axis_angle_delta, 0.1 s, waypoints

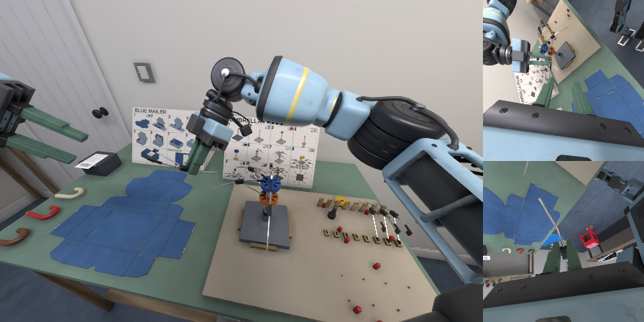R 501 32 1124, -27 52 -81, -92 -38 6, 13. L 481 217 1216, -2 -75 -67, -23 65 -72, 36. Base. Head -12 36. Camera 186 -18 1357, 79 -17 -59, -21 -98 0

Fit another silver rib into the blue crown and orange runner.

right position: 0.0 0.0 -0.1; rotation: 0.10 -0.22 0.97 0.2; gripper: 0.8
left position: 1.8 -5.5 -2.1; rotation: -0.97 0.20 0.15 8.5
base: 0.0 0.0 0.0
head: 0.2 -0.1
